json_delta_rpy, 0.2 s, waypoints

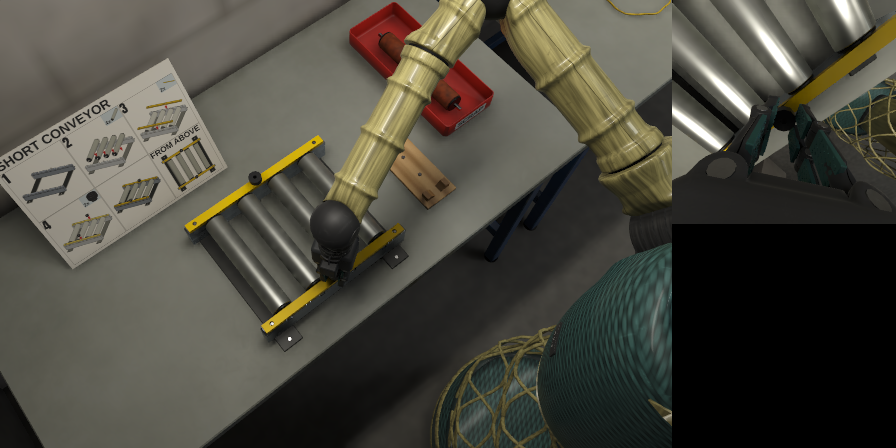R 627 -32 112, 1 0 -100, -100 -5 -1, 25. Base. Camera 457 398 1371, 15 -38 -91, -94 -35 -1

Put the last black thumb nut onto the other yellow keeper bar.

{"arm": {"position": {"x": 0.2, "y": -0.3, "z": -2.2}, "rotation": {"roll": 0.0, "pitch": 0.0, "yaw": 21.5}, "grip": 0.35}}
